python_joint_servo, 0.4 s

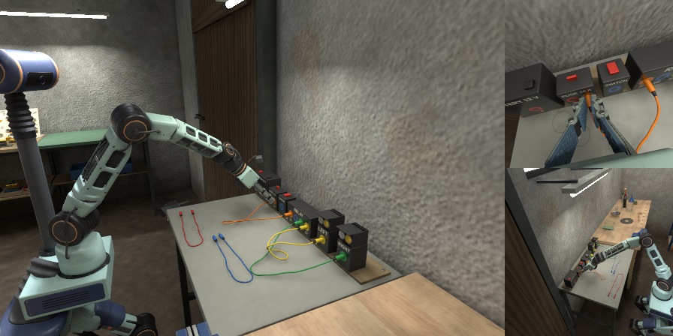R joints 22 31 40 98 -58 26 51, 706 73 64, 65 2 -76, 4 -100 0, 11. Torso joints 206. Base. Camera 249 -970 559, 33 89 -30, 93 -36 -3
arm.servo_j([0.385, 0.538, 0.694, 1.706, -1.018, 0.449, 0.889])
arm.gripper.move(0.011)
torso.move(0.206)
base.move(0.000, 0.000, 0.000)

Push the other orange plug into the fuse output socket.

arm.servo_j([0.383, 0.537, 0.693, 1.707, -1.018, 0.449, 0.890])
arm.gripper.move(0.028)
